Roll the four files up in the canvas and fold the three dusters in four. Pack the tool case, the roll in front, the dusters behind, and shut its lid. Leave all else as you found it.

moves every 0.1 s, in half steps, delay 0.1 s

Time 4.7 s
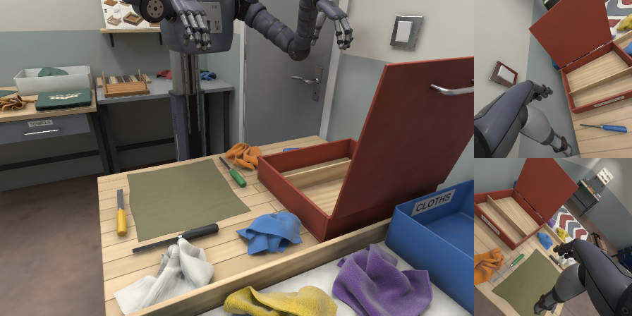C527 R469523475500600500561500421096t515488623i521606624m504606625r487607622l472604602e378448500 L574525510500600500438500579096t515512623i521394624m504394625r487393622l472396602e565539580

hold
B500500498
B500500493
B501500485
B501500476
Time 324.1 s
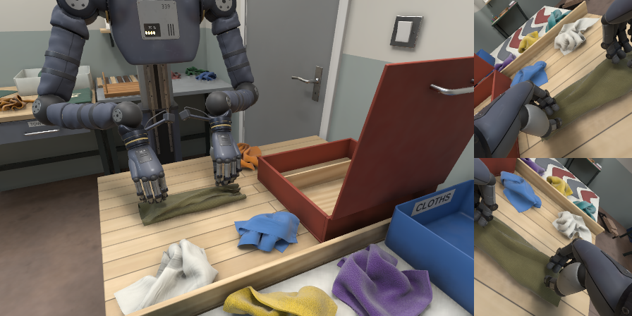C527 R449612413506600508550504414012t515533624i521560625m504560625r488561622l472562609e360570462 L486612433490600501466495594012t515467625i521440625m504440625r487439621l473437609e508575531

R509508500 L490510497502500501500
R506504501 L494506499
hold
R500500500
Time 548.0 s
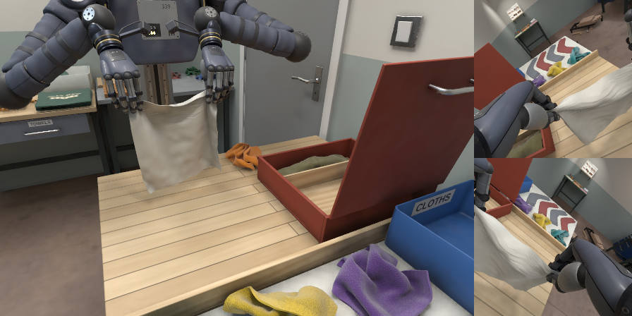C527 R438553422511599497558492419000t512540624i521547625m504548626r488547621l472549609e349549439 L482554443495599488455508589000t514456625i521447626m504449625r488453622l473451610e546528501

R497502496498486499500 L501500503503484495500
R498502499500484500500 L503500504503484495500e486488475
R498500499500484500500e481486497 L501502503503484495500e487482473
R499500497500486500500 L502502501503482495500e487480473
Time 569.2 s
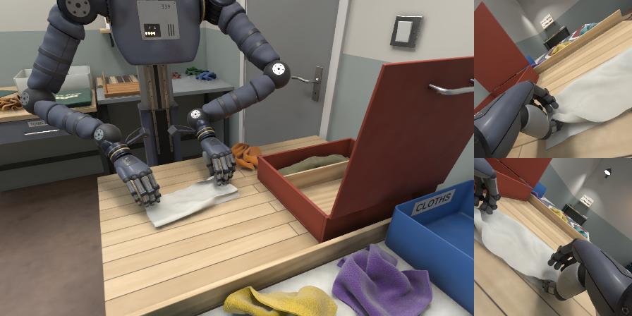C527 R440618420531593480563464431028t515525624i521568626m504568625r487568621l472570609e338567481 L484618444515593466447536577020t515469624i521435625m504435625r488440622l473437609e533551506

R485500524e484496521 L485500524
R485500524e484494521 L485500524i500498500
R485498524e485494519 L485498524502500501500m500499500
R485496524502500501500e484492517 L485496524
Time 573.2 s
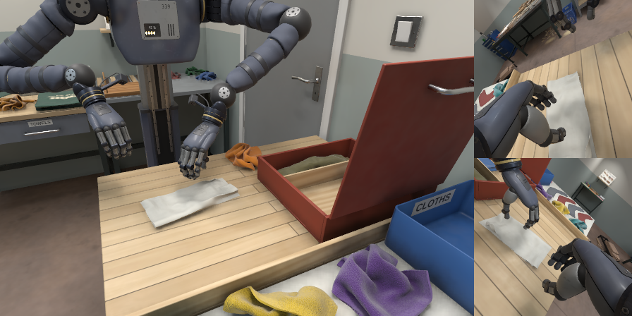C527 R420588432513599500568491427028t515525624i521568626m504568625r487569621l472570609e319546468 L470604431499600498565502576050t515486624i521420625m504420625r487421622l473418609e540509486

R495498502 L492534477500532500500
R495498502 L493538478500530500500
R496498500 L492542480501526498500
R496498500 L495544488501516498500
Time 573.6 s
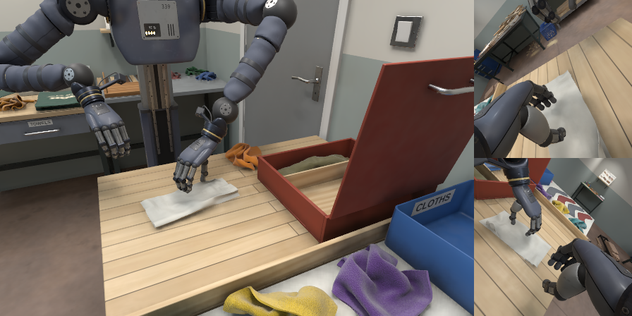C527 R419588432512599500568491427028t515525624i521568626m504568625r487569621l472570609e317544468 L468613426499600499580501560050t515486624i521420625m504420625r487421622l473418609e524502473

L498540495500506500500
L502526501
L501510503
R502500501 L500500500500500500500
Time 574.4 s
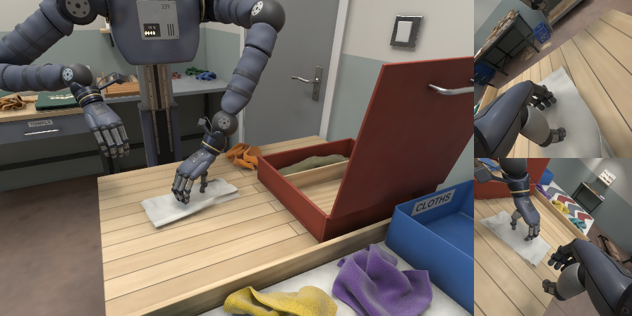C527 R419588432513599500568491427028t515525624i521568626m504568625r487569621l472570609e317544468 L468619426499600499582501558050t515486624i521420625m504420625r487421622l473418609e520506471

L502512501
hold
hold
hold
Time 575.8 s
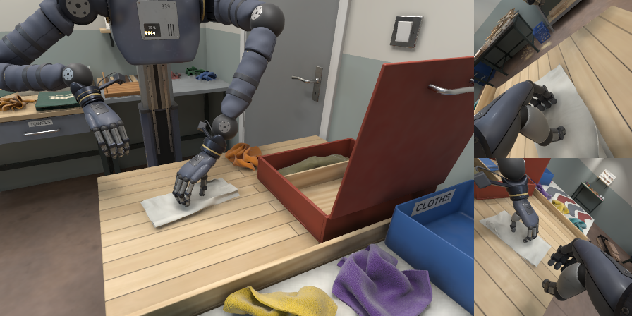C527 R419587432512599500568491427028t515525624i521568626m504568625r487569621l472570609e317544468 L468621426499600499582501558042t515482624i521425625m504425625r488425622l473421609e520508471

L496502498t500497500i500505500m500505500r500506500l500504500
L496504498t500496500i500505500m500505500r500506500l500504500
L496504498t500496500i500505500m500505500r500506500l500504500
L498506499t500496500i500505500m500505500r500506500l500504500
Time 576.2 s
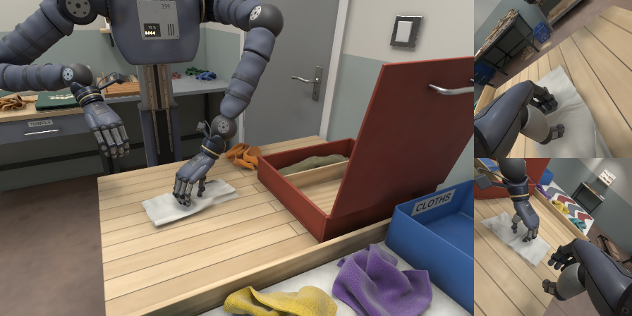C527 R419587432513599500568491427028t515525624i521568626m504568625r487569621l472570609e317544468 L467621425499600499582501558033t515479624i521431626m504431625r488432622l473426609e519509470

L498506499t500496500i500505500m500505500r500506500l500505500
L498506499t500495500i500506500m500505500r500506500l500505500
L496506498i500506500m500505500r500506500l500505500
Lt501495500i500506500m500505500r500506500l500505500
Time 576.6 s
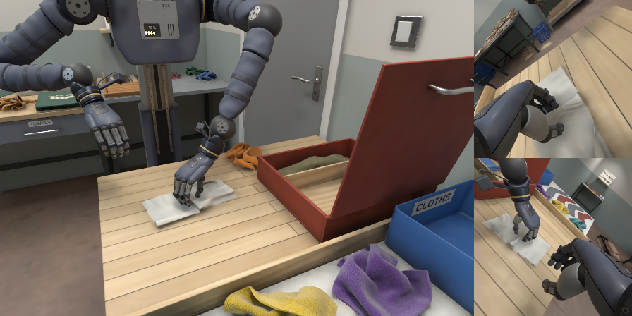C527 R419587432513599500568491427028t515525624i521568626m504568625r487569621l472570609e317544468 L466621425499600499582501558025t514476624i521436626m504436625r488439622l473432609e518509470

L498506499t501495500i500506500m500505500r500506499l500505500
Lt501494500i500506500m500505500r500506499l500505500
L500506500t500494500i500506500m500505500r500506500l500505500
L500508500t500494500i500507500m500505500r500505500l500505500
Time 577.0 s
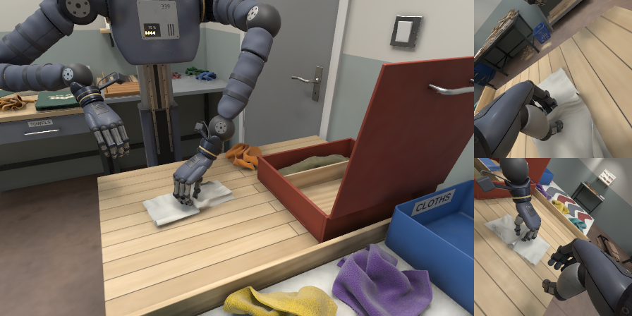C527 R419587432513599500568491427028t515525624i521568626m504568625r487569621l472570609e317544468 L465621424499600499582501558012t515470625i521443626m504442626r487447621l473438609e517509470

Lt500494500i500507500m500505500r500505500l500505500
Lt500493500i500508499m500506500r500505500l500505500
Lt500492500i500508498m500506500r500503500l500505500
Lt500497499m500506499l500505500
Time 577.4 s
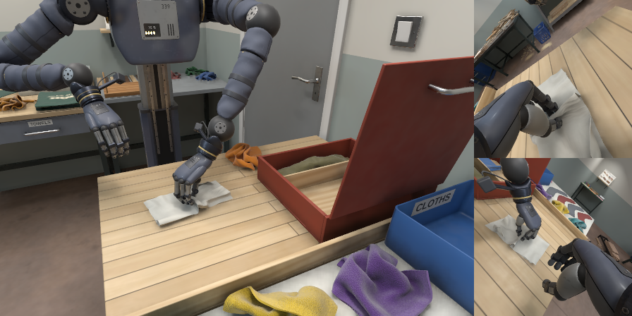C527 R419587433513599500568491427028t515525624i521568626m504568625r487569621l472570609e317544468 L465621424499600499582502558004t515467626i522449626m504447626r487453622l473445609e517509470

L502508501t501487496i499508497m500504498l500506500
L504508502t503472490i498515494m500508496
Lt505459481i497520490m501511494
Lt505458479i495520490m501512494
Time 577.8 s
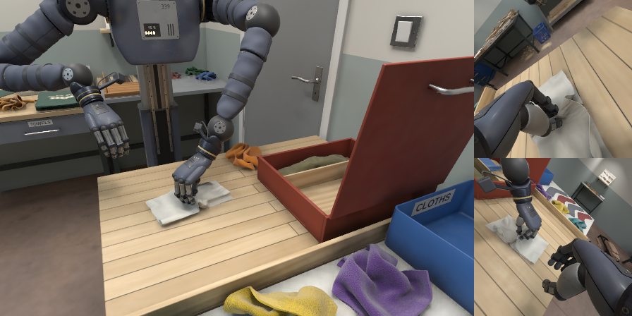C527 R419587432513599500568491427028t515525624i521568626m504568625r487569621l472570609e317544468 L465621424499600499582501558000t516465625i526453625m504450625r487453622l472450609e517508470

Li493518490
Li495521489
Lt505461480i496522489
hold
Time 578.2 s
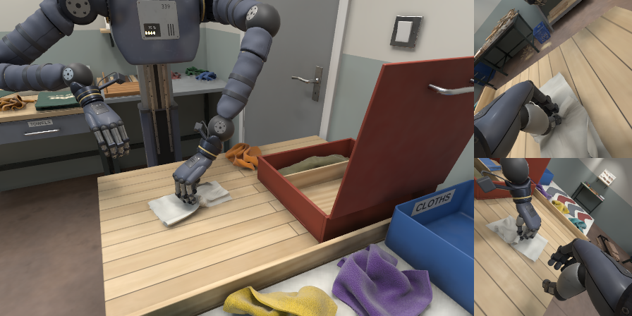C527 R419587433513599500568491427028t515525624i521568626m504568625r487569621l472570609e317544468 L465621424499600499582501558000t515463625i522450626m504450625r487453622l473451609e517508470

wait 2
L502500501
L502496501e509496505
L503490499e508498502
L502486501500498500500
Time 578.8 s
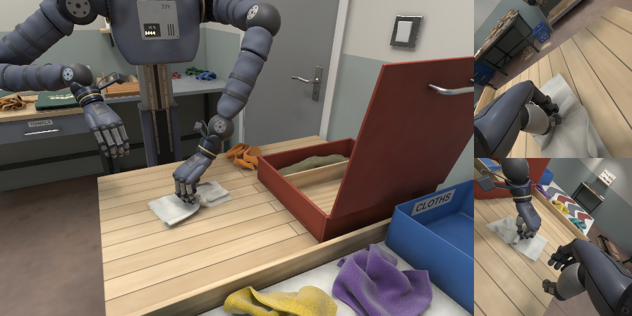C527 R419588432512599500568491427028t515525624i521568626m504568625r487569621l472570609e317544468 L465620424499600499582501558000t515463625i522450626m504450625r487453622l473451609e518508470

L502480501500496500500
L501476503500496500500
L500472500500496500500
L500468500500496500500
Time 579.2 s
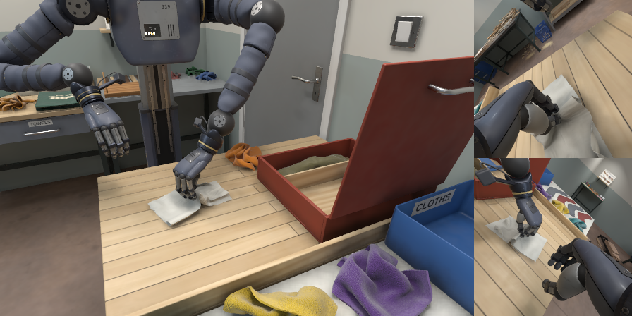C527 R419587432513599500568491427028t515525624i521568626m504568625r487569621l472570609e317544468 L466615424499600499580501560000t515463625i522450626m504450625r487453622l473451609e521504471

L502464501500496500500
L502460501500496500500
L502456501
L502454501500496500500
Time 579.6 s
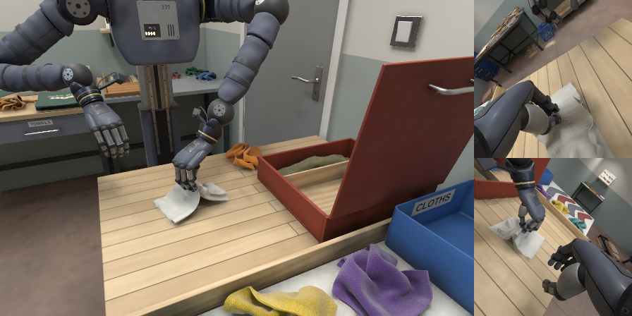C527 R419587432512599500568491427028t515525624i521568626m504568625r487569621l472570609e317544468 L466608424499600499578501562000t515463625i522450626m504450625r487453622l473451609e523497472

L502454501
L500454500502496501500
L500454500502496501500
L499456502500496500500
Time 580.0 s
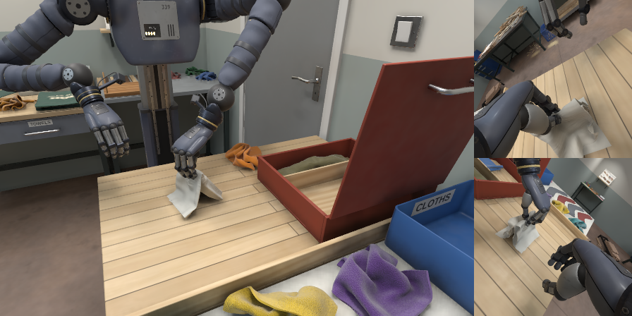C527 R419587432512599500568491427028t515525624i521568626m504568625r487569621l472570609e317544468 L466598424499600499577501564000t515462625i522450626m504450625r487453622l473451609e523488473

L502456501500496500500
L502458501500496500500
L502464501500496500500
L502470501
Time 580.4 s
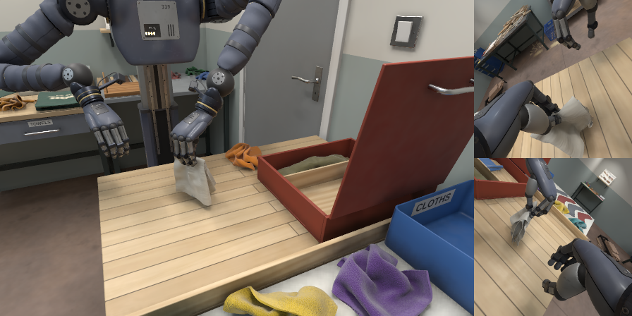C527 R419587432512599500568491427028t515525624i521568626m504568625r487569621l472570609e317544468 L466588425499600499574501567000t515462625i522450626m504450625r487453622l473451609e524480475

L502476501500496500500
L500484500
L500492500
L500496500
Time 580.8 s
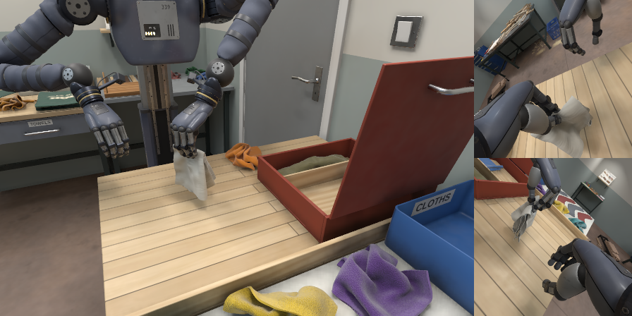C527 R419587432512599500568491427028t515525624i521568626m504568625r487569621l472570609e317544468 L467584425499600499573501568000t515462625i522450626m504450625r487453622l473451609e524477476

hold
hold
hold
hold
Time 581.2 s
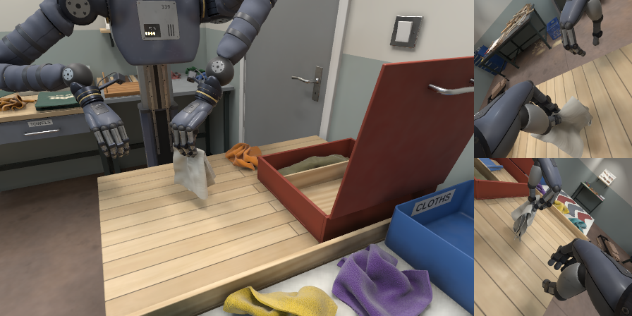C527 R419587432513599500568491427028t515525624i521568626m504568625r487569621l472570609e317544468 L466584425499600499573501568000t515462625i522450626m504450625r487453622l473451609e524476476

hold
hold
hold
hold
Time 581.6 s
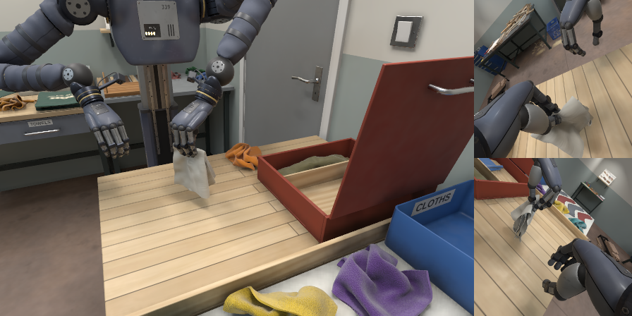C527 R419587432512599500568491427028t515525624i521568626m504568625r487569621l472570609e317544468 L467584425499600499573501568000t515462625i522450626m504450625r487453622l473451609e524476476

hold
hold
hold
hold
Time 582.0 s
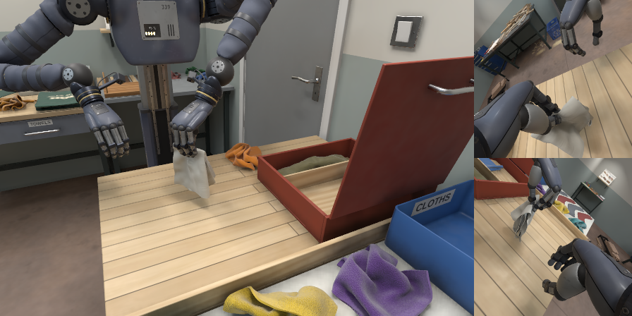C527 R419587432512599500568491427028t515525624i521568626m504568625r487569621l472570609e317544468 L467584425499600499573501568000t515462625i522450626m504450625r487453622l473451609e524476476

hold
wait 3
Le513510505
hold
hold
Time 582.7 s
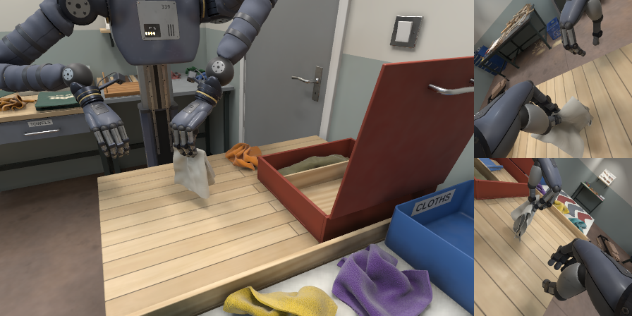C527 R419587432513599500568491427028t515525624i521568626m504568625r487569621l472570609e317544468 L466584425499600499573501568000t515462625i522450626m504450625r487453622l473451609e525478476

Le527522512
Le543542518
Le547550522
L502500501499500502500e544558523
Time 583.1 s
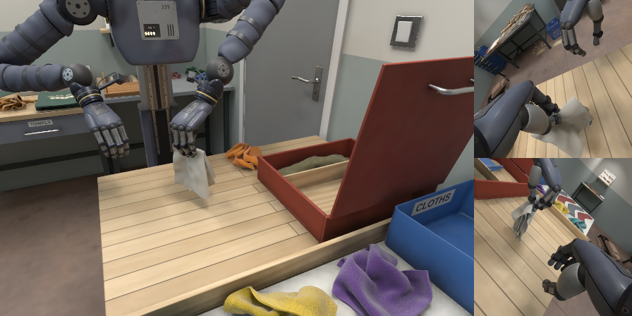C527 R419588432513599500568491427028t515525624i521568626m504568625r487569621l472570609e317544468 L466584425499600499573501568000t515462625i522450626m504450625r487453622l473451609e532485479

Le546566529
Le540574528
Le531576527
L500500500e525578529
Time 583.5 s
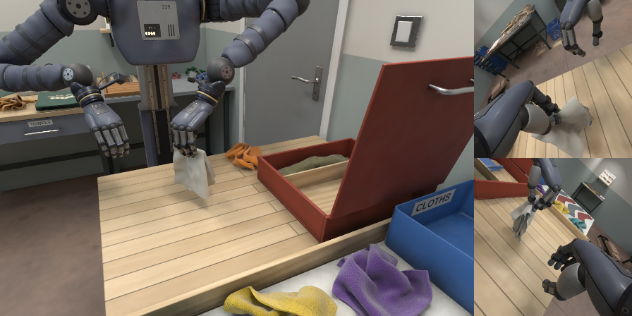C527 R419587432513599500568491427028t515525624i521568626m504568625r487569621l472570609e317544468 L466584425499600499573502568000t515462625i522450626m504450625r487453622l473451609e541500486

Le517578527
Le512580529
Le506578528
Le499576527
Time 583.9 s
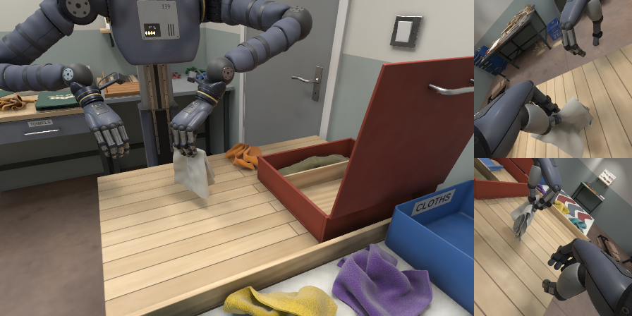C527 R419588432512599500568491427028t515525624i521568626m504568625r487569621l472570609e317544468 L466584425499600499573502568000t515462625i522450626m504450625r487453622l473451609e543517492

Le493574526
Le486576527
Le480576526
Le474574524
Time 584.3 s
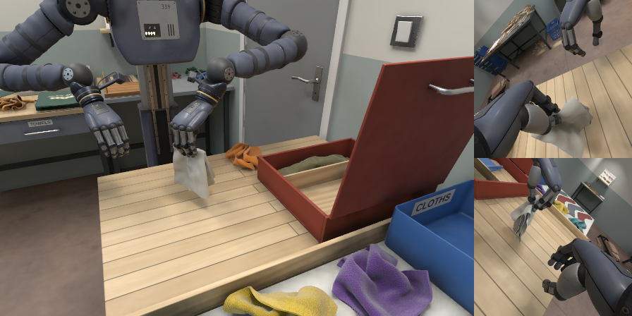C527 R419587432512599500568491427028t515525624i521568626m504568625r487569621l472570609e317544468 L467584425498600499573502568000t515462625i522450626m504450625r487453622l473451609e541533498

Le469572524
Le463570523
Le458570521
L503494499498498499500e461556518
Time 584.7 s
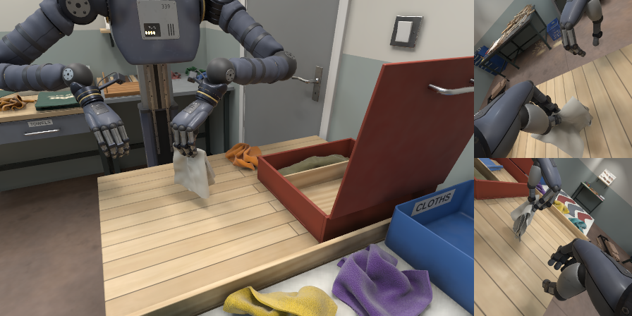C527 R419588432512599500568491427028t515525624i521568626m504568625r487569621l472570609e317544468 L467584425498600499573502568000t515462625i522450626m504450625r487453622l473451609e533548503

L513482498496492500500e484528517
L525468495493484501500
L539454495490476502500
L548446494489472503500
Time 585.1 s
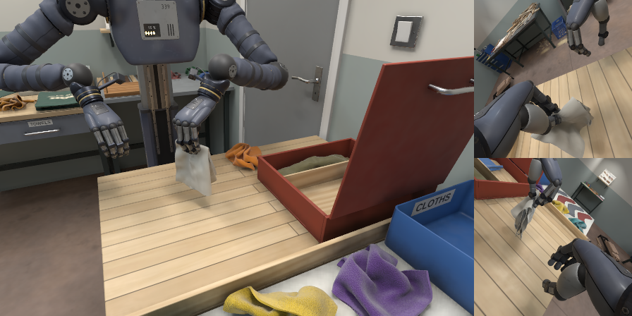C527 R419587432513599500568491427028t515525624i521568626m504568625r487569621l472570609e317544468 L470579424498600495567505574000t515462625i522450626m504450625r487453622l473451609e533551507

L557446494489470503500
L561454496489472503500
L567466497490480502500
L572476497492488498500
